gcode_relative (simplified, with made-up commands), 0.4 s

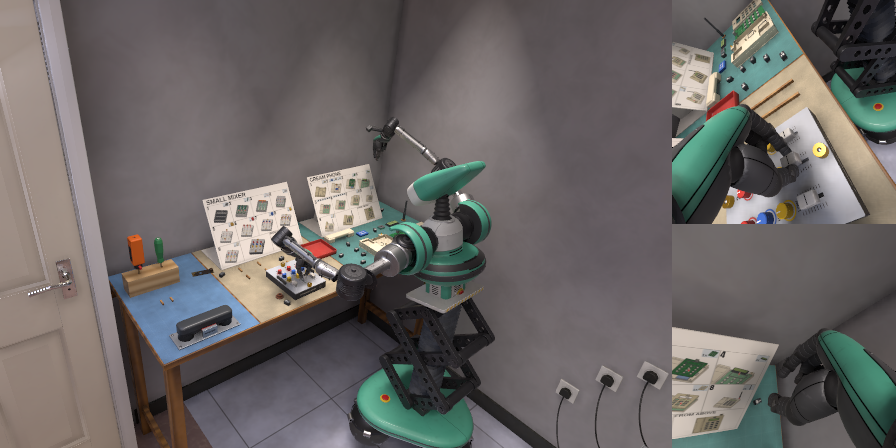R 672 -238 345, 2 1 -100, 87 -49 1, 11, tips 15 29 125, 15 65 126, 6 43 74, -10 40 66, -22 39 59. L 345 460 68, -1 0 -100, -5 100 0, 2, tips 16 -34 124, 17 -59 125, 7 -45 63, -10 -43 56, -22 -42 51. Base. Camera -818 1413 1065, 65 -61 -45, -65 -75 8

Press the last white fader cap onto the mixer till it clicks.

T1 G91 G1 X0.0 Y0.0 Z0.0 A0.0 B0.0 C0.0 S11.2
T2 G91 G1 X1.9 Y-1.5 Z-6.5 A0.0 B0.0 C0.0 S0.0
